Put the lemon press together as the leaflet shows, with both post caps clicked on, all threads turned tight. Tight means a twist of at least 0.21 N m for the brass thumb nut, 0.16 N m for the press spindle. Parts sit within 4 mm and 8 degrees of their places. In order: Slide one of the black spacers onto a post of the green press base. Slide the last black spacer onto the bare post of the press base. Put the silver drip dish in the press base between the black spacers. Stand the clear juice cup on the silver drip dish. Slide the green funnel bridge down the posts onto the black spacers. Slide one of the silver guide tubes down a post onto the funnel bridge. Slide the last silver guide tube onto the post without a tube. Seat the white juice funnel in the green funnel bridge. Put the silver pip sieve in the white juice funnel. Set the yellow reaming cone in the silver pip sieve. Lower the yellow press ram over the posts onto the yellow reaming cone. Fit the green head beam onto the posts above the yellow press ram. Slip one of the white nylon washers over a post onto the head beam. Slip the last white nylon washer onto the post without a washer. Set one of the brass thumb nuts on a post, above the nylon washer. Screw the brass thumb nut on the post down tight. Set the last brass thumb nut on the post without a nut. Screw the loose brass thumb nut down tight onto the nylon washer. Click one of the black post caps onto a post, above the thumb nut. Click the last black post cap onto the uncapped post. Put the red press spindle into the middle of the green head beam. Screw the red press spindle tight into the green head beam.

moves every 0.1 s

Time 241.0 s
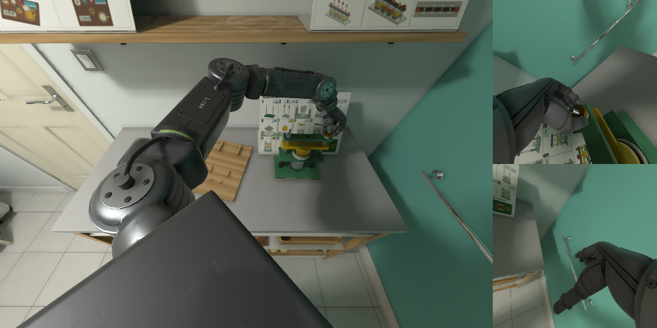C552 R624562266500600500575500567081t513490603i518589604m503590605r489590602l476588586e605520174 L579605370500600500400500502019t515480604i520448605m505448605r492465547l482465543e487548347 E548552

L497499500500529500500
L497499500499529500500
L497499500499529500500
L497499500499527500500t497467486i497516493m495518491
L498499500500519500500
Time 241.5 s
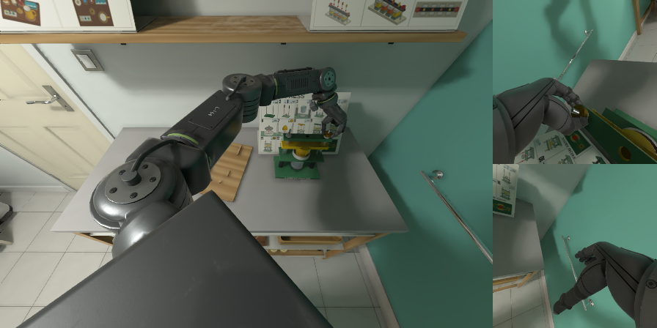C552 R624562266500600500575500567081t513490603i518589604m503590605r489590602l476588586e605520174 L579605370500600500408500540020t515480604i521448605m508447605r491464547l482465543e497555344 E548552

L498499500500510500500i496517493m497519490
Lm501520490
hold
Lm499519490
hold
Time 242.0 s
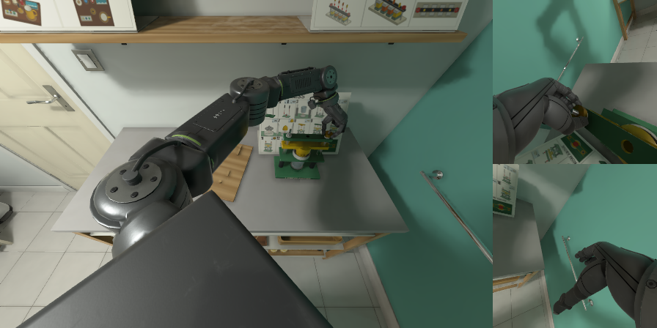C552 R624562266500600500575500567081t513490603i518589604m503590605r489590602l476588586e605520174 L579605370500600500414500552019t515480604i519448605m502448605r491464547l482465543e500555343 E548552

L499500500500500500500t495467485m502519489
hold
hold
Lt494467486m499518490
hold
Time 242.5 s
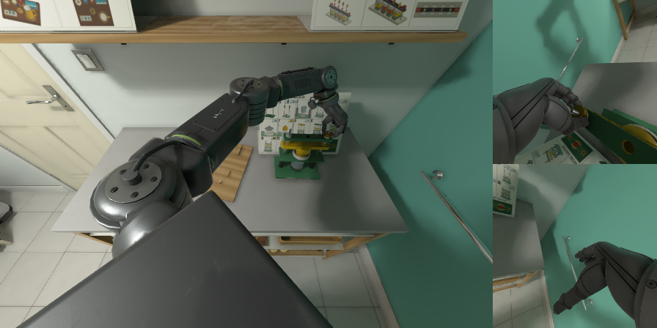C552 R624562266500600500575500567081t513490603i518589604m503590605r489590602l476588586e605520174 L580605370501600500414500552020t515481604i519449605m507448605r491464547l482465543e500555343 E548552

L499499499500500500500m497517491
hold
Lt496465485i498514494
Li499515493m504520489
hold
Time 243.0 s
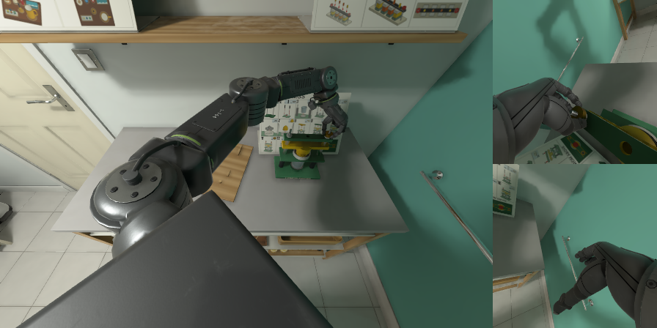C552 R624562266500600500575500567081t513490603i518589604m503590605r489590602l476588586e606520175 L580605370501600500414500552019t512481604i520450605m500449605r491464547l482465543e500555343 E548552

L500499502t497476492i498510496m504515492
L498499502t498494499i498502500m499504499
L498498503500493501500t498500500i498499500m496500500
L498499504500472501500t498501500i499499500m497499500
L498499503500452501500t498501499i499499499m498498499
